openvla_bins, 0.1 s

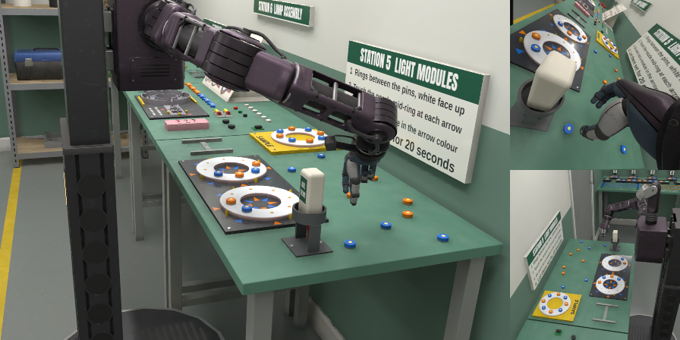R 191 47 1098, -4 94 35, 1 -35 94, 42, tips 13 12 104, 19 67 105, 5 66 105, -8 34 55, -18 32 50. Base. Camera 1303, 4 -94 -34

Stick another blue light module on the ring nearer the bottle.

129 144 133 128 128 128 135 128 128 128 128 128 128 128 128 128 128 128 128 128 128 128 128 128 128
